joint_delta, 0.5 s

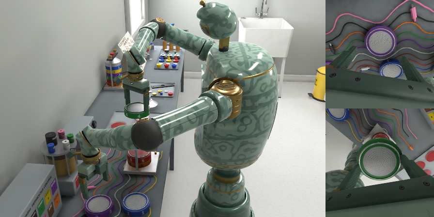R joints 119 9 -104 99 139 -91 55, 401 17 309, 0 1 -100, 83 -56 -1, 96. L joints 94 47 -112 84 115 -82 38, 510 316 112, -3 2 -100, -39 -92 0, 105. Torso joints 370. Base. Camera 153 1244 920, 10 -89 -45, -99 -11 -1

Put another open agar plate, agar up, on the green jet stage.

R500500500500501499500491 L458485503475464542484500 B500500500
